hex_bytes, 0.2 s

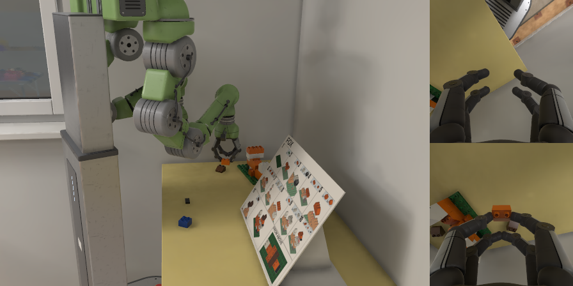R 52 561 1458, 2 99 15, -98 0 17, 25, tips 19 -19 146, 18 21 146, -18 5 141, -18 -5 141. L -151 526 1538, 0 100 0, -87 0 50, 42, tips 19 29 146, 18 -29 147, -18 -29 147, -18 29 147. Base. Camera 654, 0 33 94, 100 -1 0

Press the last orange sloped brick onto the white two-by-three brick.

69F7296E87D38116E7EB4800800800800800800800800800800800800800800800800800800AB2800800800800800800800800800800800800800800800
